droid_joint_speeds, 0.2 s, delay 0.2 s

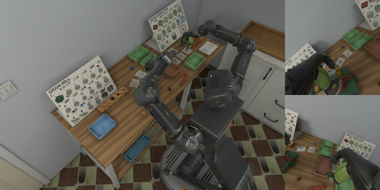R joints 146 72 -111 108 -82 81 -128, 439 -317 317, 4 26 -97, 98 -18 0, 33, tips 15 23 125, 24 71 125, 6 71 125, -10 41 66, -21 39 60. L joints 126 6 -106 88 90 -73 81, 501 -60 234, 0 0 -100, -100 1 0, 40, tips 15 -19 124, 23 -74 125, 6 -74 125, -10 -41 66, -22 -39 59. Torso joints 334. Base. Camera -87 681 1287, 40 -43 -81, -75 -66 -1

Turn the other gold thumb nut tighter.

[0.00, 0.00, 0.00, 0.00, 0.00, 0.00, 0.00, 0.66, 0.000, 0.000, 0.000, 0.000, 0.000, 0.000, 0.000, 0.000, 0.000, 0.000, 0.000, 0.000, 0.000, 0.000, 0.000, -0.08, -0.01, -0.05, 0.08, -0.11, 0.06, 0.12, 0.58, 0.000, 0.000, 0.000, 0.000, 0.000, 0.000, 0.000, 0.000, 0.000, 0.000, 0.000, 0.000, 0.000, 0.000, 0.000, 0.000, 0.000, 0.000, 0.00]
